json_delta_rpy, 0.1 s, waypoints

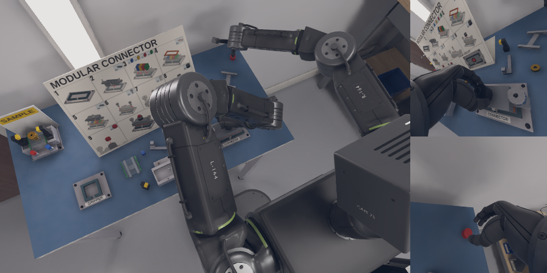R 689 -186 895, 0 0 -100, 73 -69 0, 29, tips 13 19 105, 20 60 106, 6 60 105, -8 34 55, -18 33 50. L 406 -4 942, 0 0 -100, -80 -60 0, 29, tips 14 -18 105, 20 -59 105, 5 -59 105, -8 -34 51, -17 -33 46. Base. Camera 151 245 1711, 30 -19 -94, -44 -90 4

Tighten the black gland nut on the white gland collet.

{"right": {"position": {"x": 0.5, "y": -0.1, "z": -0.6}, "rotation": {"roll": -0.1, "pitch": 0.2, "yaw": 0.3}, "thumb": {"thumb_x": 0.1, "thumb_y": -0.1, "thumb_z": 0.0}, "middle": {"middle_x": 0.0, "middle_y": 0.3, "middle_z": 0.0}, "ring": {"ring_x": 0.0, "ring_y": 0.1, "ring_z": 0.0}, "little": {"little_x": 0.2, "little_y": 0.0, "little_z": 0.0}}, "left": {"position": {"x": 0.3, "y": -0.2, "z": -1.1}, "rotation": {"roll": 0.0, "pitch": 0.0, "yaw": -11.8}, "grip": 0.16, "thumb": {"thumb_x": 0.8, "thumb_y": -20.3, "thumb_z": -5.2}, "index": {"index_x": -1.0, "index_y": 9.2, "index_z": -2.0}, "middle": {"middle_x": 0.0, "middle_y": 7.8, "middle_z": -3.1}, "ring": {"ring_x": 0.0, "ring_y": 0.0, "ring_z": -1.4}, "little": {"little_x": 0.0, "little_y": 0.0, "little_z": -1.5}}, "base": {"forward": 0.5, "left": -0.5, "turn_left": 0.1}}
